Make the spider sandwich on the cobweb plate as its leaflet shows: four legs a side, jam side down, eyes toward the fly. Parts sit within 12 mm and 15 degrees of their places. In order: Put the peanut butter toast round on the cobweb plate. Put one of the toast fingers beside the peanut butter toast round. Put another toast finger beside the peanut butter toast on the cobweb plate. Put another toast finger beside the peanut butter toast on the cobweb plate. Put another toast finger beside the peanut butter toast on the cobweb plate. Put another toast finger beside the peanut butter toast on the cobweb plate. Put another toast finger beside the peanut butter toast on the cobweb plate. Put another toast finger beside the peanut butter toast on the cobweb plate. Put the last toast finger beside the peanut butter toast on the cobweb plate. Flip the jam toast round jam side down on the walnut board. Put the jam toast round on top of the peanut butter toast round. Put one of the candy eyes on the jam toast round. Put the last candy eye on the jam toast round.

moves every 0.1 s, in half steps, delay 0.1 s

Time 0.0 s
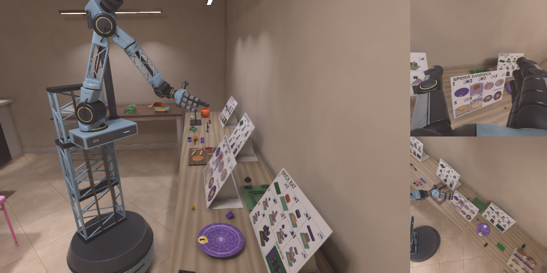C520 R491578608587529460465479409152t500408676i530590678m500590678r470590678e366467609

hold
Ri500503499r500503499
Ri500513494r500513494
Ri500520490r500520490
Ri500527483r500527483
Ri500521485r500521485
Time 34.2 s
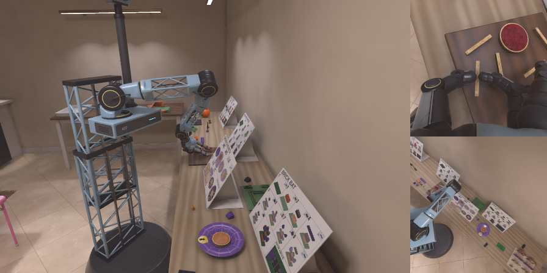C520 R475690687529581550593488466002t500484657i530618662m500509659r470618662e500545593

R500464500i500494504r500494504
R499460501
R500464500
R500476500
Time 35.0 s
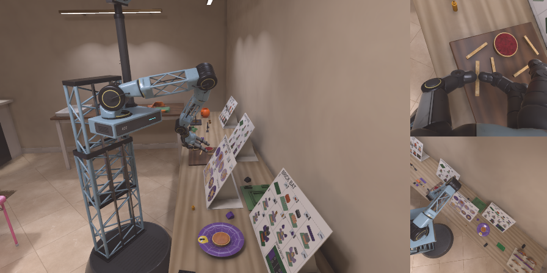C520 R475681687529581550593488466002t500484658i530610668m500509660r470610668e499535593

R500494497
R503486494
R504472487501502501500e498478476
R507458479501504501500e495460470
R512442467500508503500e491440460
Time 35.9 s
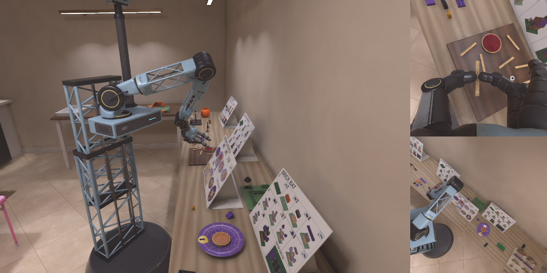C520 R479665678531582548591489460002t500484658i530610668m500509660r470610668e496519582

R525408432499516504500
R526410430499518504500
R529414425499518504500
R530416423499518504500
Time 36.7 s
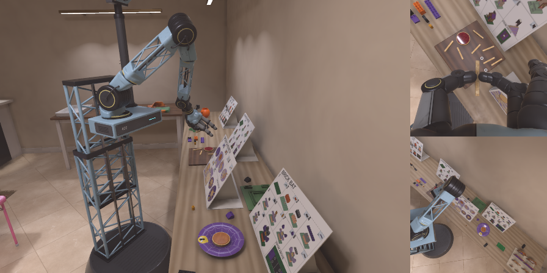C520 R490630649537584540579494439002t500484658i530610668m500509660r470610668e471476558

R530434409499522504500
R529438408499522504500
R527442404500524506500
R527446401500526506500
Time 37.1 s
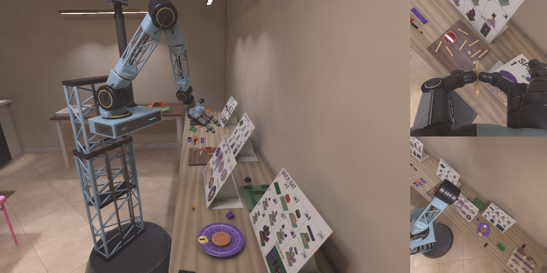C520 R496615628540586533567497426002t500484658i530610668m500509660r470610668e445455549

R527450398499526504500
R526456397499526504500
R524462395500526503500
R523468391500528503500
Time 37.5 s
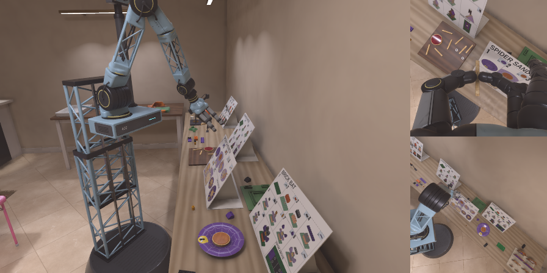C520 R502605607542587525553499415002t500484658i530610668m500509660r470610668e428445548

R520476388500528503500
R517484388499528501500
R516492387500528500500
R514498385499530499500
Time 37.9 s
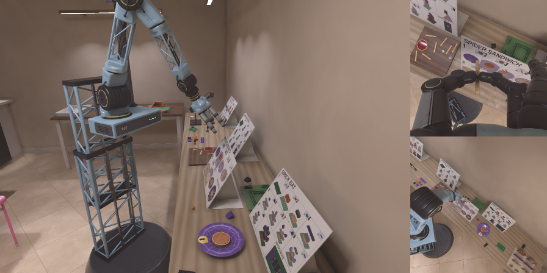C520 R506601588545587518538500407002t500484658i530610668m500509660r470610668e420442547

R512504385499530499500
R507512390499530499500
R505520387499530499500
R502530387497530497500
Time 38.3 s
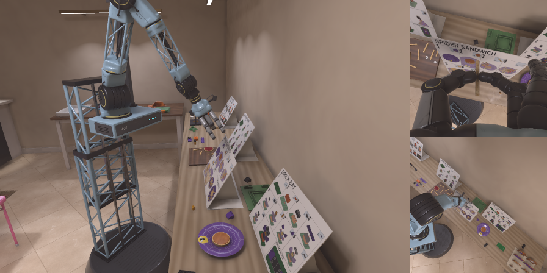C520 R508602565548587509518500402002t500484658i530610668m500509660r470610668e417443540

R500534391496530499500
R498542394496530499500
R496546395497530497500e513540421
R495552397496530496500e515550411
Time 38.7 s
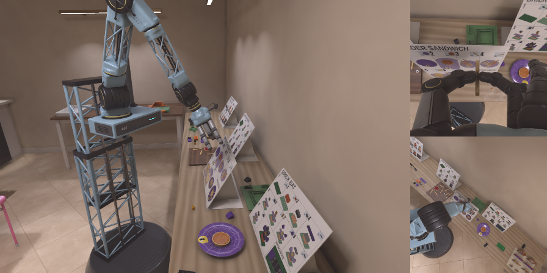C520 R509608542550587498498499400002t500484658i530610668m500509660r470610668e418448529

R493556398494530497500e516554415
R493560404494530497500e520560419
R492564405494530497500
R489568405494530497500
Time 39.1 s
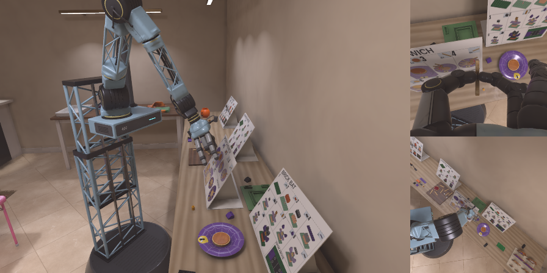C520 R507621519550585484475497403002t500484658i530610668m500509660r470610668e422462507

R489572408494530497500
R489574414493530499500
R489578417493530499500
R489580419493530499500
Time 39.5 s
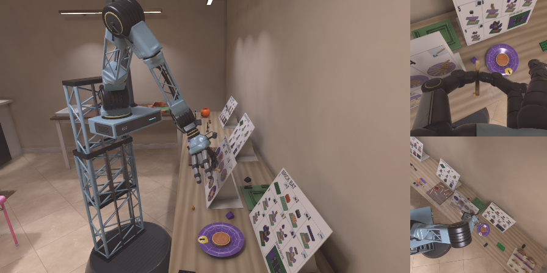C520 R506633503547584473458494409002t500484658i530610668m500509660r470610668e426473496

R489584422493530499500
R489588425494528500500
R489590428494528500500
R492592431494528500500e525596452
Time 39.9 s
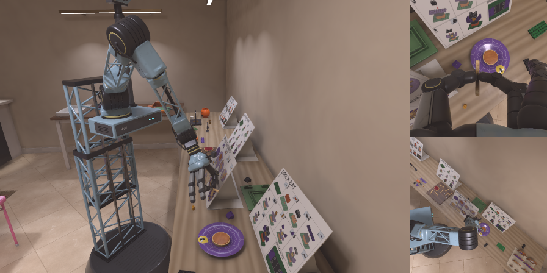C520 R503650486541583461441491420002t500484658i530610668m500509660r470610668e432490485

R492592436496526501500
R492586445496522501500
R494576455496518501500
R494562466497514500500
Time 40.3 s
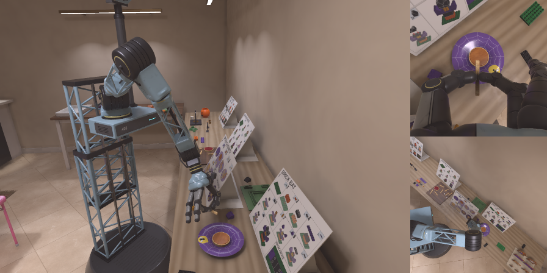C520 R501668473532582453428489431002t500484658i530610668m500509660r470610668e436508476

R497548475497512500500
R498532484
R500520494
R500510500
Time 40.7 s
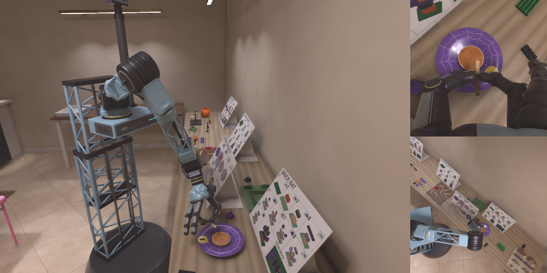C520 R501679467528581449423488438002t500484658i530610668m500509660r470610668e440519473

hold
hold
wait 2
R500504500
R500510500
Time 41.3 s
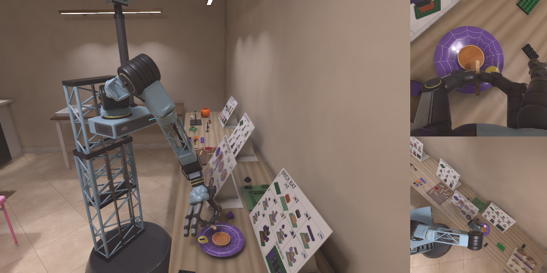C520 R500680467528581449423488438002t500484658i530610668m500509660r470610668e440520473

R499520501
R499526501
R499530501
R499528501
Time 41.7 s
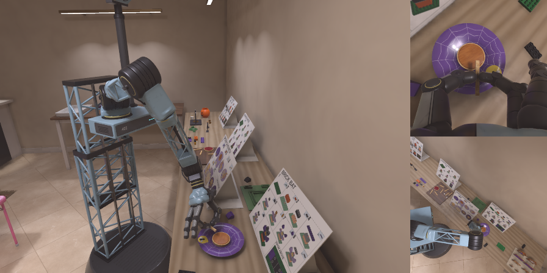C520 R500684467528581449423488438002t500484658i530610668m500509660r470610668e441525472

R499520501
R499516501
R500510500
hold
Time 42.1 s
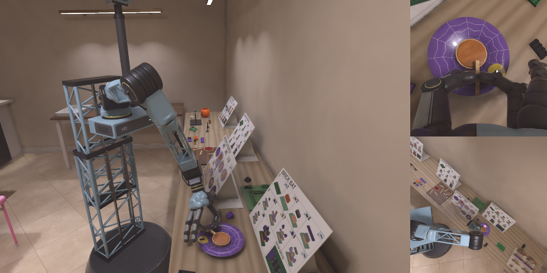C520 R500688467528581449423488438002t500484658i530610668m500509660r470610668e442528472

hold
R499500499
hold
hold
hold
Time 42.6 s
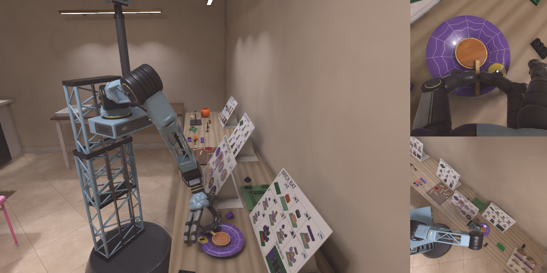C520 R500689467528581449423488438002t500484658i530610668m500509660r470610668e442528472

Rt500501500m500499500
Rt500499500m500499500
Rm500501500
hold
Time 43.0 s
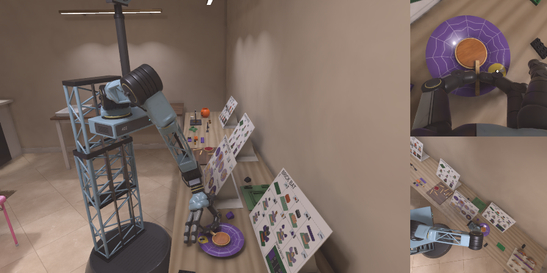C520 R500689467528581449423488438002t500484658i530610668m500509660r470610668e442528472

Rt500497500i500505497m500505500r500505497
Rt500498500i500510493m500505500r500510493
Rt500499500i500511492r500511492
Ri500509493m500502500r500509493
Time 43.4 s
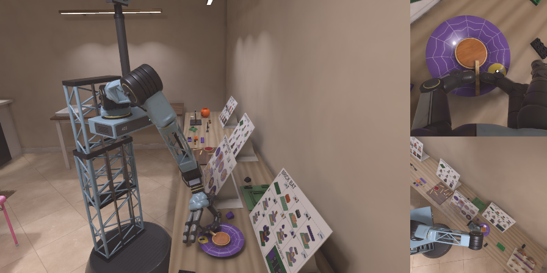C520 R500689467528581449423488438008t500482658i530616664m500514660r470616664e442528472

R501498501i500506495r500506495
R501492501
R501480504
R500466508i500501499r500501499
